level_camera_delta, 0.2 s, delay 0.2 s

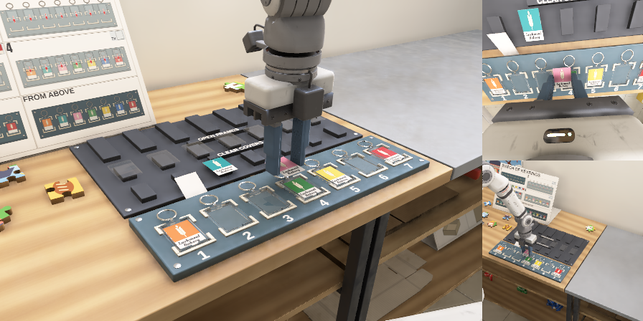R 67 277 520, 2 100 1, 81 -2 58, 34. Camera 317, 1 47 88, 100 -2 0

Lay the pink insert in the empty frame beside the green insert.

R476515458499500500499
